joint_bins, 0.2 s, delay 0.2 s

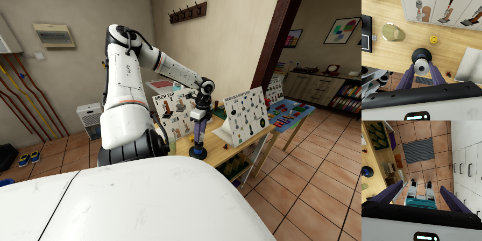R joints 137 3 -98 75 136 -97 72, 370 41 374, 0 0 -100, 0 -100 0, 128. L joints 14 123 -37 110 -64 62 -51, 296 531 124, 0 0 -100, 76 64 0, 47. Torso joints 393. Base. Head 77 32. Camera 91 87 523, 20 82 -53, 97 -23 0

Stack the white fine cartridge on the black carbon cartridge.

128 128 128 128 128 128 128 255 126 126 127 128 126 126 129 83 128 128 128 128 128 128
